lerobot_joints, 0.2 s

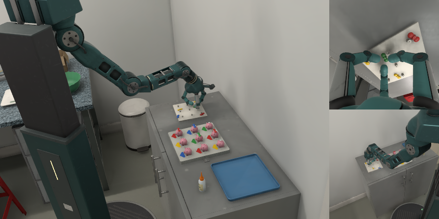R joints 35 30 64 9 -55 166, 525 -298 17, 0 0 -100, -91 40 0, 21, tips 0 -19 136, 16 9 136, -16 9 136. Torso joints 706. Base. Camera -816 -923 943, 72 44 -53, 46 -88 -11
{"j1.pos": 35.4, "j2.pos": 30.4, "j3.pos": 63.9, "j4.pos": 9.3, "j5.pos": -55.3, "j6.pos": 165.9, "grip.pos": 14, "thumb_x.pos": 0.0, "thumb_y.pos": -18.7, "thumb_z.pos": 136.1, "index_x.pos": 16.3, "index_y.pos": 9.4, "index_z.pos": 136.1, "middle_x.pos": -16.0, "middle_y.pos": 9.3, "middle_z.pos": 135.8, "t1.pos": 706.1, "forward.pos": 0.0, "left.pos": 0.0, "turn_left.pos": 0.0}

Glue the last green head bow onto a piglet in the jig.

{"j1.pos": 35.5, "j2.pos": 30.4, "j3.pos": 61.8, "j4.pos": 9.6, "j5.pos": -53.1, "j6.pos": 165.2, "grip.pos": 14, "thumb_x.pos": 0.0, "thumb_y.pos": -18.4, "thumb_z.pos": 136.1, "index_x.pos": 16.7, "index_y.pos": 9.0, "index_z.pos": 136.1, "middle_x.pos": -15.3, "middle_y.pos": 8.9, "middle_z.pos": 135.8, "t1.pos": 706.1, "forward.pos": 0.0, "left.pos": 0.0, "turn_left.pos": 0.0}
